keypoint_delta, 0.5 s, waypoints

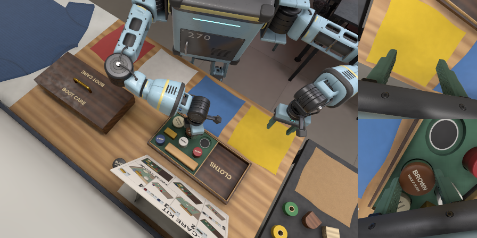R 113 913 366, 0 100 0, 16 0 -99, 54. L 439 787 331, -2 100 -9, -95 1 32, 67. Base. Camera 969, 5 91 42, 100 -6 0

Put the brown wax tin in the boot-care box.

R500513501500500496498500504 L500500500 B500500500
